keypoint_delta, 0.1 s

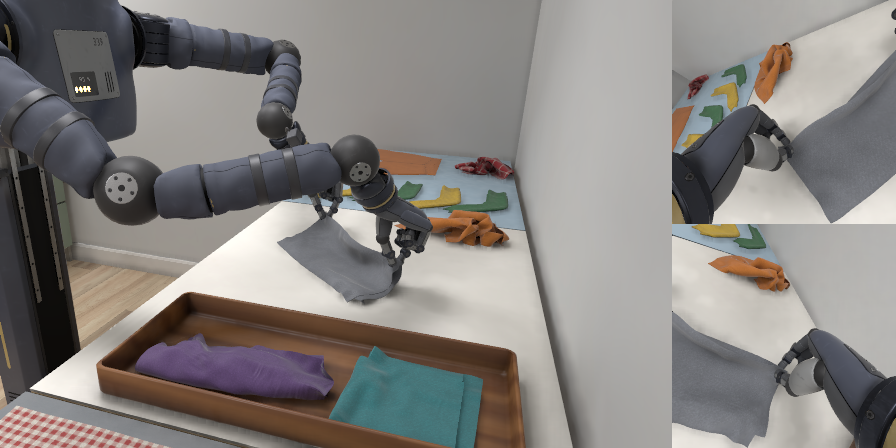R 117 344 778, 0 100 9, 88 -4 48, 0, tips 16 40 122, 16 56 124, 7 45 63, -10 43 56, -22 42 51. L -11 344 1011, 2 99 -10, -96 -1 -29, 0, tips 16 -41 123, 16 -55 124, 7 -45 63, -10 -43 56, -22 -42 51. Base. Camera 401, 1 34 94, 100 -4 0

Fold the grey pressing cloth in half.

R516511511502501501502500501t500511496i502489496m500500500r500500500l501499500 L516510511503501500502500501t500488495i502512495m500500500r500500500l500500500 B500500500
